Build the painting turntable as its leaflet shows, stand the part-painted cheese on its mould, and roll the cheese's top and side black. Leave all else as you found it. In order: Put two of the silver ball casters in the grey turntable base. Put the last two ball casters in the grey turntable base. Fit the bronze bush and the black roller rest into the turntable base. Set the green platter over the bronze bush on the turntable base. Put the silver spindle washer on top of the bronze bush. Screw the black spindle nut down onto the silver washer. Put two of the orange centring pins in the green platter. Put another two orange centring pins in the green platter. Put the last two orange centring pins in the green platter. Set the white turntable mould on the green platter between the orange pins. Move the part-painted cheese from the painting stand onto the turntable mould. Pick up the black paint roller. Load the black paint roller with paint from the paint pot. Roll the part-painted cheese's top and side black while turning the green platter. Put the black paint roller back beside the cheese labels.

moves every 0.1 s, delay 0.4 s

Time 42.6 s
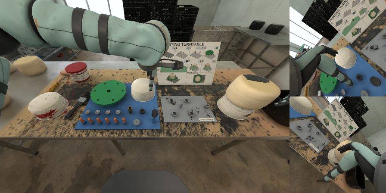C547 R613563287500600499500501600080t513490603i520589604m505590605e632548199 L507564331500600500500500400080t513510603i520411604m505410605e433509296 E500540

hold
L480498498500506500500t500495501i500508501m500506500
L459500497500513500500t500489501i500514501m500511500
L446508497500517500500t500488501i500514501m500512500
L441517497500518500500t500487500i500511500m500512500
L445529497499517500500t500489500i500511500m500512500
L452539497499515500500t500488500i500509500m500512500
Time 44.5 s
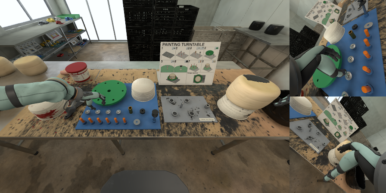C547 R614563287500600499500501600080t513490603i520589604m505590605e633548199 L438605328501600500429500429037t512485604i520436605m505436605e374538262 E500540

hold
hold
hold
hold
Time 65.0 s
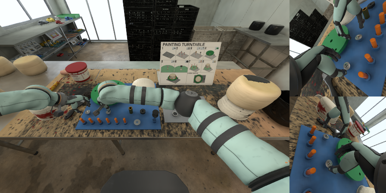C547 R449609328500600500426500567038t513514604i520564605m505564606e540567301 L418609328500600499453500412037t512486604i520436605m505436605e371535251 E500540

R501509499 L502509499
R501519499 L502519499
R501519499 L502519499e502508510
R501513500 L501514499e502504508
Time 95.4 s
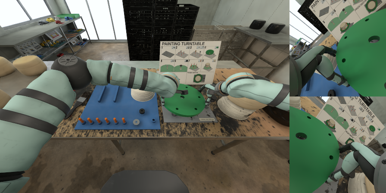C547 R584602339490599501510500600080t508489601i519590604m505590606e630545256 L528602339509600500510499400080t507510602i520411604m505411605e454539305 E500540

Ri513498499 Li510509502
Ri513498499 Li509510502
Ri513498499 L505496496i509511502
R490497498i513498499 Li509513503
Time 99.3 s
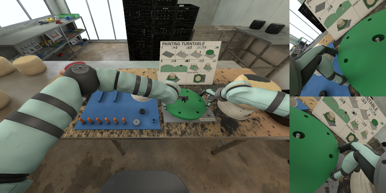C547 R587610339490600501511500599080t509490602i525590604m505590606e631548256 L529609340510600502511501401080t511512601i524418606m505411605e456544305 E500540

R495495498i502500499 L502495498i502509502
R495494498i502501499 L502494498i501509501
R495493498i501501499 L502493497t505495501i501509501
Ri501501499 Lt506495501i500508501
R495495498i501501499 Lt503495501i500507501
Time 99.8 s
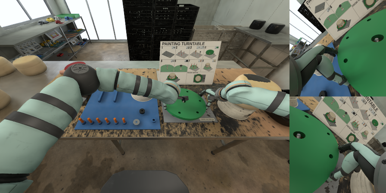C547 R587609339490600501511500599080t509490602i523590604m505590606e631548256 L529609340510600501511500401080t510511601i523418606m505411605e456544305 E500540

Ri501502499 Lt506496501
Lt507496501
Ri501502499 Li501508501
hold
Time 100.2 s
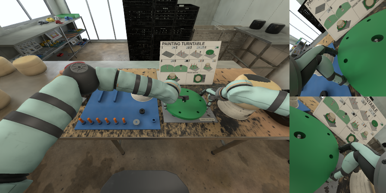C547 R586608339490600501510500599080t508490602i521590604m505590606e631547256 L529608340510600501510500401080t509510602i521419606m505411605e455543305 E500540

Ri501502499 Li500507501
Ri501502498 Lt507497501
Ri501502498
Ri501503498
Ri501503498 Li501507501
Ri501503498
hold
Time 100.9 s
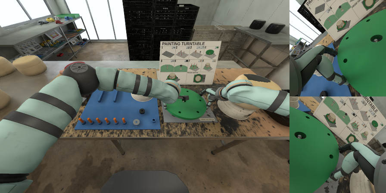C547 R586608339490600501510500600080t508491602i520590604m505590606e631547256 L529608339510600501510500400080t510510602i519419606m505411605e455543305 E500540

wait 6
R495496498 L499496498
R494497498 L499497498
R495500499 L500500498
R496502499 L501502498
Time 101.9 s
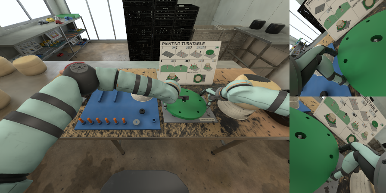C547 R586608339490600501509500600080t508491602i520591604m505590606e631547256 L529608339510600501510500400080t510511601i519420606m505411605e455543305 E500540

R497502498i502502498 L501502498
R497501498i502502498 L501501498
R496501498i502502498 L501501498i502506501
R496502498i501502498 L500502498t503496501i502505501
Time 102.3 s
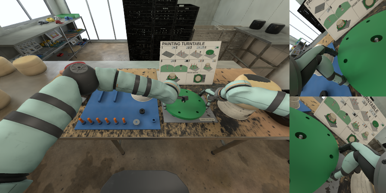C547 R586609339490600501509500600080t508492602i520591603m505590606e631548256 L529609340510600501510500400080t510511601i519420606m505411605e455543305 E500540

R496502499i501502498 L500503498t506497501
R496503499 L501503498t505497501i502505501
R497503499 L501504499t506498501
R497503499i501501499 L501504499i502505501
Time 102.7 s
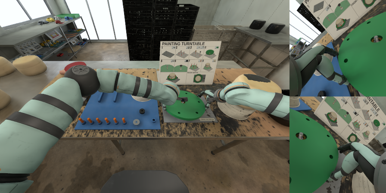C547 R586611339490600501509500600080t507492602i521591603m505590606e631549257 L529611340510600501510500400080t510510602i519421606m505411605e455545305 E500540

Ri501501499 L501502498t507498500
Ri502500499 Lt505498500
Ri502500499 Lt506498500i502504500
Ri502500499
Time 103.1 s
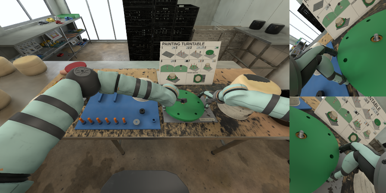C547 R586613340490600502510499600080t508492602i520592603m505590606e631550257 L529613340510599502510501401080t510509602i519420607m505411605e456546306 E500540

Ri502500499 Lt503498500i502503500
Ri502500499 Lt506498501
Ri502499500 Li502504501
Ri502499500 Li502505501
Ri502499500
R497498498t507507504i501496501m500497500 L500499498t504491504i501507502m500504501
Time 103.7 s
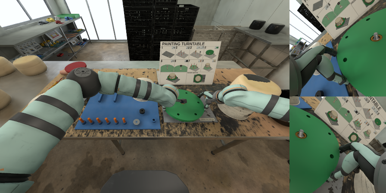C547 R586614340490600502510499600080t508492602i520592603m505590606e631550257 L529613340510599502510501401080t510508602i519420606m505411605e456547306 E500540

R502498498t506511503i501490502m500492500 L495499498t503487503i501508500m500509500
R507498499t505514502i500487502m500489500 L490499499t503485501i501509499m500513500
R509498499i500488501m500489500 L488498499t502489500i500506499m500512500
R509497499t501509500m500489500 L489497499t501493499i500506499m500512500
R505492499t500502500i500494499m500494500 L492492499t500496500i500504500m500511500
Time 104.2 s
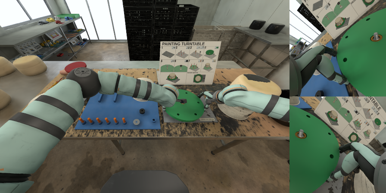C547 R586614339490600502510499600080t508492603i520590604m505588606e631550257 L528613340510599502510501401078t510507604i519420606m505413605e455547306 E500540

R500487498t500503500i500498500m500495500 L495488499t500494500m500505500
R491485496500499499500i500497500m500496500 L491487497500501500500i500504500m501505500
R481487494500497499500i500497500 L484488494500503501500t500495500m500501500
R470490491500495499500i500498500 L473489493500505501500t500499500i500502500m500502500
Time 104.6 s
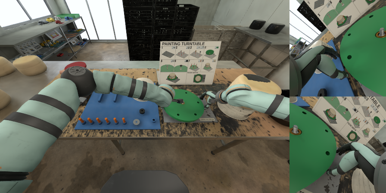C547 R590613339490599501510500600058t513506605i520576606m505576606e631549255 L525613340510599501510500400053t513493605i520428606m505426605e451546306 E500540

R461491488500493499500t500498500i500502500 L465491490500506501500t500497500i500502500m500502500
R451492485500492499500t500504499i500500499m500497499 L455491487500508501500t499500500i500500499m500501500
R443493483500491499500t500500499m500500499 L446490485500510502500t499500500
R439495482500490499500t500502500i500500499m500499500 L443488484499510502500t500501500i500499500e441487484
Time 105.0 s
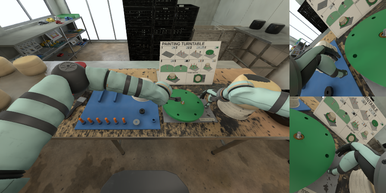C547 R586609338491600501508500600050t513508605i520572606m505570606e631547256 L520609339510600501508501400041t513488605i520434606m505433605e446542306 E500540

R439497482500489498500t500499500i500498500m500501500 L443486483499510502500
R439498482500489498500 L444484483500510503500
R439498482501489499500m500501500e469515539 L444483483500511503500
R439498482501490499500 L443483484499511502500
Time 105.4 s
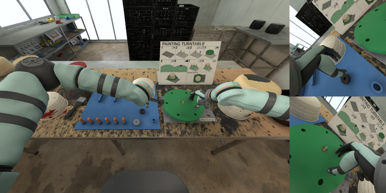C547 R566606333492600500496500600047t513510604i520571605m505568605e628551263 L502605334508600501496502400039t512486605i520435605m505434605e425539304 E500540

R439498482500490499500 L443484484499510502500
R439498482500489499500 L443485483499510502500
R440498481500489499500 L443488483500511502500
R442498482501490499500 L445492484500510502500
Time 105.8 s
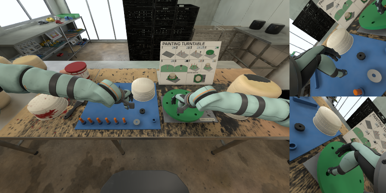C547 R540605325495600500480499598048t513509604i520570605m505569605e618558278 L478599327505600501480502402040t513487605i520434605m505434605e400533291 E500540

R445499483501490499500 L448496484499510502500
R453501485500491499500 L456500487499509502500
R464504488500493499500 L466504490500507502500
R480509493 L480509494
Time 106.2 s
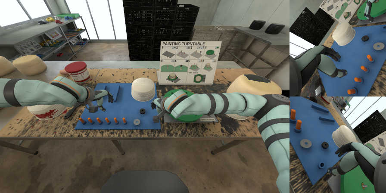C547 R513605318498600500465500594048t513509604i520569605m505570605e598563295 L453593320503600500464501407040t513487605i520434605m505434605e379529266 E500540

R492512496500499501500 L492512497
R498508498 L498508499
L500501499
hold
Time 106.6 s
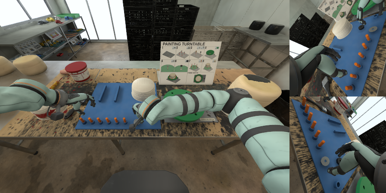C547 R493606312501600500453500588048t513509604i520569605m505570605e578565303 L434593315501600500452500412040t513487605i520434605m505434605e372528245 E500540

R501498499
hold
hold
hold
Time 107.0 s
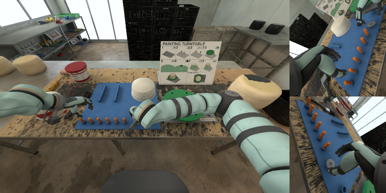C547 R490610311500600500452500588048t513509604i520569605m505570605e575568302 L431597314500600500452500413040t513487605i520434605m505434605e371528244 E500540

hold
hold
R500499499
hold
hold
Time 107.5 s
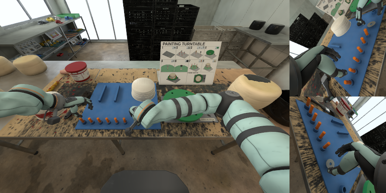C547 R490610311500600500452500588048t513509604i520569605m505570605e575568303 L431597314500600500452500412040t513487605i520434605m505434605e371528244 E500540

hold
R503510502
R505520505500501500500
R504520504
R502515501
R501507499
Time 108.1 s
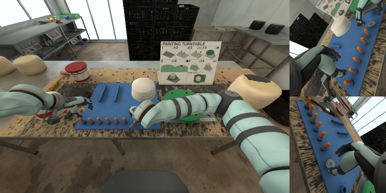C547 R490610311500600500452500588048t513509604i520569605m505570605e575568303 L431597314500600500452500412040t513487605i520434605m505434605e371528244 E500540

hold
R501499499
hold
Rt500503500i500497500m500497500
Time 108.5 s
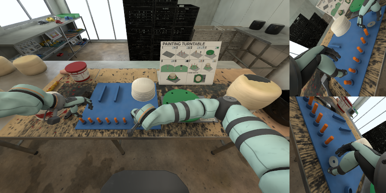C547 R491619313500600500453500588048t513509604i520569605m505570605e577574300 L431597314500600500452500412040t513487605i520434605m505434605e371528244 E500540

Rt500505500i500495500m500495500
R501498499500499500500t500505500
Rt500505500i500495500m500495500
R501498499501498500500t500504500i500495500m500495500
Rt500504500m500495500
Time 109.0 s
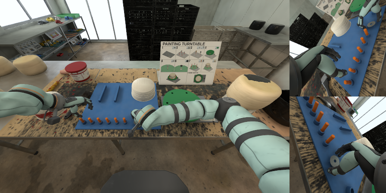C547 R491620313500600500453500588044t513511604i520567605m505567605e577574300 L431597314500600500452500412040t513487605i520434605m505434605e371528244 E500540

R501499499500499500500t500504500i500496500m500495500
R501499499500498500500t500504500i500496500m500495500
Rt500499500i500501500m500498500
R501499499500499500500t500506499i500499500m500498499
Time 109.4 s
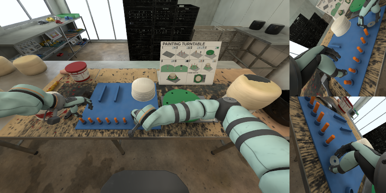C547 R491619313500600501451500587033t513516604i520561605m505561605e577574300 L431597314500600500452500412040t513487605i520434605m505434605e371528244 E500540

R501499499500498500500t501512497i500496499m500496498
Rt501518496i499492499m500494498
R501497499500499500500t501513497i499494499
R501489499t500513498i499493499m500492498
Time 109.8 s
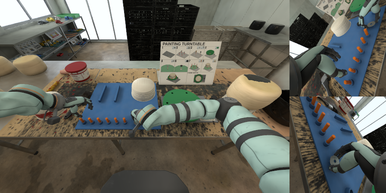C547 R491619313500600500449500586031t513516605i520560605m505559605e578574300 L431597314500600500452500412040t513487605i520434605m505434605e371528244 E500540

R504481500t500513497
R515479505
R528481510t501515496
R542484515
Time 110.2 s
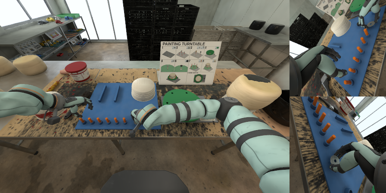C547 R491618313500600500447500585028t513519604i520559605m505559605e578573300 L431597314500600500452500412040t513487605i520434605m505434605e371528244 E500540

R553487518i499493498m500491497
R558486520500501500500
R558484521
R557482522500501500500
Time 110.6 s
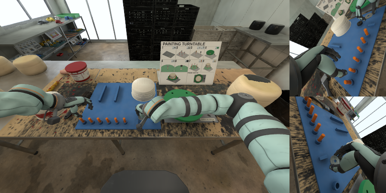C547 R502610317500600500447500585027t513519604i520559605m505559605e590567298 L431597314500600500452500412040t513487605i520434605m505434605e371528244 E500540

R557483522500502500500
R557486521
R555490520
R548495518
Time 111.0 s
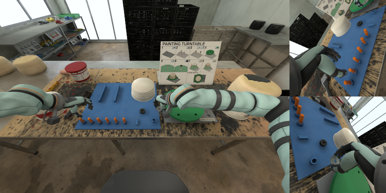C547 R524605326500600500448500585027t513519604i520558605m505559605e607561289 L431597314500600500452500412040t513487605i520434605m505434605e371528244 E500540

R538500514500501500500
R525505509
R515508505500501499500 L500499499
R507505502
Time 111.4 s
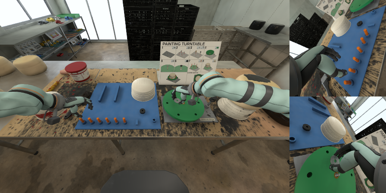C547 R548600335499600500449500586027t513519604i520558605m505559605e621552275 L431597314500600500452500412040t513487605i520434605m505434605e371528244 E500540

hold
hold
hold
hold
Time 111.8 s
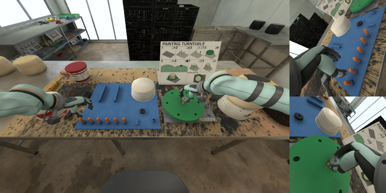C547 R558602339500600500450500587027t513519604i520558605m505559605e625551270 L431597314500600500452500412040t513487605i520434605m505434605e371528244 E500540

hold
hold
R499499499
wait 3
R500499499
R499501499
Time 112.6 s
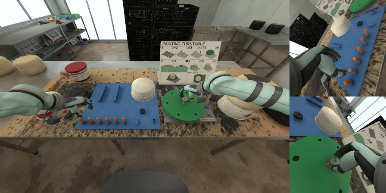C547 R558603339500600500450500587027t513519604i520558605m505559605e625552270 L431597314500600500452500412040t513487605i520434605m505434605e371528244 E500540

R499502499
R500502499
R500502499
R499503499
R500503499
R500503499
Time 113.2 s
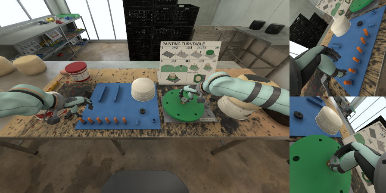C547 R558604339500600500450500587027t513519604i520558605m505559605e625552270 L431597314500600500452500412040t513487605i520434605m505434605e371528244 E500540

R500503499
R500503499
R500503499
R501504499
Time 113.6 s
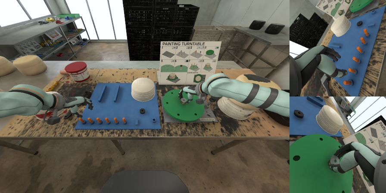C547 R558605339500600500450500587027t513519604i520558605m505559605e625553270 L431597314500600500452500412040t513487605i520434605m505434605e371528244 E500540

R501505499
R500503499t500509498i500495499m500496499
R500502499m500497500
hold
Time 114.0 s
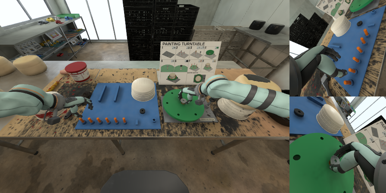C547 R558607339500600500450500587027t513519604i520558605m505559605e625554271 L431597314500600500452500412040t513487605i520434605m505434605e371528244 E500540

Rt500507498i500497500m500497500
Rt500507498
R500499500t500508498i500497500m500497500
Rt500509498i500497500
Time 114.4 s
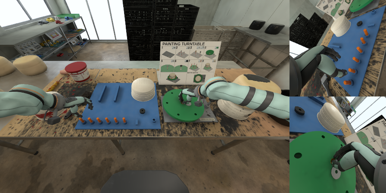C547 R558609339500600500450500587005t514532602i519549603m505549602e624555271 L431597314500600500452500412040t513487605i520434605m505434605e371528244 E500540

Rm500497500
Rt500509497i500497500m500496499
Rt500510497
Rt500507498m500497499
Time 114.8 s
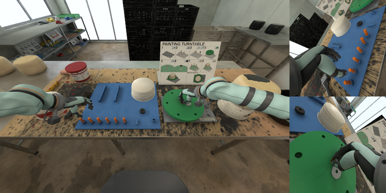C547 R558609339500600500450500587002t514532602i519547603m505547603e625555271 L431597314500600500452500412040t513487605i520434605m505434605e371528244 E500540

R499498500t500502500i500501500m500499500
Rt500499500i500502500m500501500
R500497500i500503500m500502500
R500494500t500499499i500503500m500503500
R500489499t500498499i500504500m500504500
R502486498500501500500t499493500i500508501m500509501
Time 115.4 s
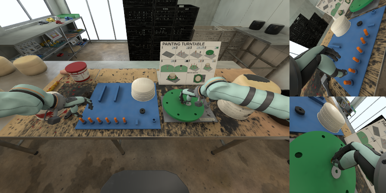C547 R558609339500600500450500587000t514532603i519544604m506546604e625555271 L431597314500600500452500412040t513487605i520434605m505434605e371528244 E500540

R507486498500504500500t499486501i501512501m500513501
R513489498500507500500t499488501i501511501m500511501
R517493498500509500500t499492501i500508501m500507501
R517496497500508500500
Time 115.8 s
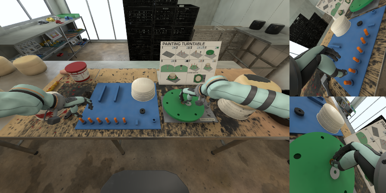C547 R558607339500600500450500587006t514529603i519548603m506549604e625554270 L431597314500600500452500412040t513487605i520434605m505434605e371528244 E500540

R510497498500505500500
R503498499i500501500
hold
hold
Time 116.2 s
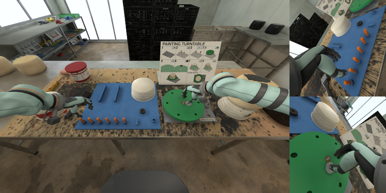C547 R563603339500600500459500591030t513517604i520560605m506561605e627550267 L431597314500600500452500412040t513487605i520434605m505434605e371528244 E500540

Ri500501500
Rt500496501i500506501m499495497
Rt500487502i498515502m498482486
Rt500479500i495521500m499477472
Rt500478498i494519498m501481463
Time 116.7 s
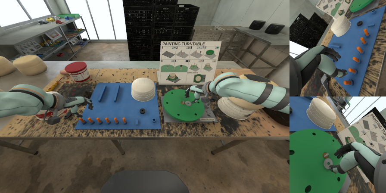C547 R566602338500600500463500593033t513516604i520562605m506562605e628549265 L431597314500600500452500412040t513487605i520434605m505434605e371528244 E500540

Rt500484497i495513497m501491474
hold
Rm500499495
Rm500500496
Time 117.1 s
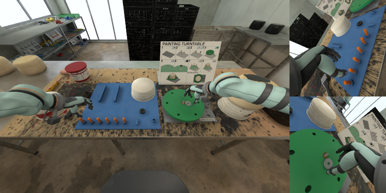C547 R566602338500600500463500593050t513498605i516583606m504539579e627549266 L431597314500600500452500412040t513487605i520434605m505434605e371528244 E500540

hold
R500499499t500508501i499496501
R500501499t500512497i499491500
R500503499t500515492i500489496
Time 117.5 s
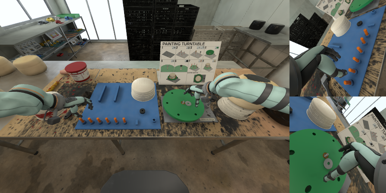C547 R566602338500600500463500593060t513489603i513589604m505536564e628549266 L431597314500600500452500412040t513487605i520434605m505434605e371528244 E500540

R500503499t500514487i500488489
R500502498t500508491i500489488
R500501498t500503500i500497499m500500499
R500501499t500500498i500500498m501500500
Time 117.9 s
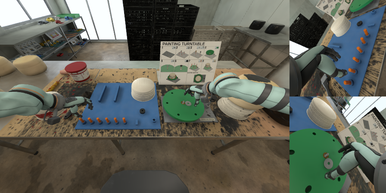C547 R566603338500600500463500593048t513498603i512582605m505537563e627550266 L431597314500600500452500412040t513487605i520434605m505434605e371528244 E500540

R500501499t500501498i500500499m501500500
R499502499t500505497i501494496m500500499
R499502499t500499499i500499497m499500500
R500502499t500501500i500499500
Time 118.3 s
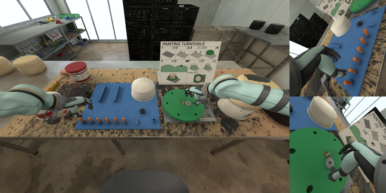C547 R566605338500600500463500593033t513508595i512572597m505537562e627551266 L431597314500600500452500412040t513487605i520434605m505434605e371528244 E500540

Rt500498499i500503499m500500501
Rt500501500i500499500
Rt500505500i501495499m500500498
Rt500509499i501490498m500500497
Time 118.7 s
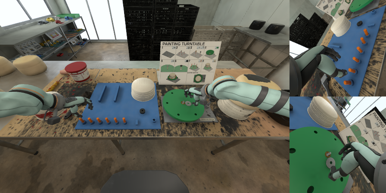C547 R565606338500600500463500593030t513510592i513569593m505537562e627551266 L431597314500600500452500412040t513487605i520434605m505434605e371528244 E500540

Rt500509499
Rt500496499i499504499m500500502
R500500499
R500506499
R500512499
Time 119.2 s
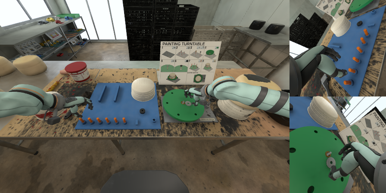C547 R565606338500600500463500593024t513514592i513565592m505537561e627551266 L431597314500600500452500412040t513487605i520434605m505434605e371528244 E500540

R501512499i500501500
R501508499
R500504498
hold
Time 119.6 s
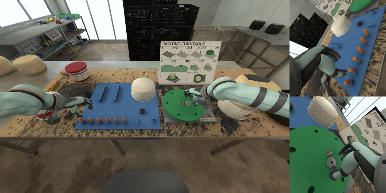C547 R565608338500600500463500593028t513511591i513568591m505537562e627552266 L431597314500600500452500412040t513487605i520434605m505434605e371528244 E500540

hold
hold
hold
hold
